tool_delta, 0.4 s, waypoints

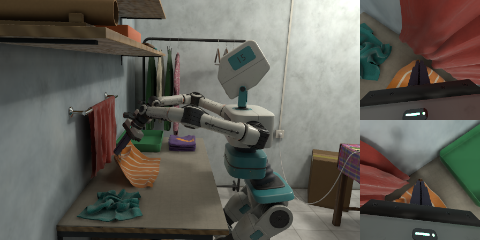R -307 460 1736, -59 81 0, 54 39 74, 2. L -309 458 1375, -59 81 0, -54 -39 75, 2. Base. Camera 1349, 1 20 98, 100 -3 0

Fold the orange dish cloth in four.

R500500500499500500503 L500500500501499500498 B500500500
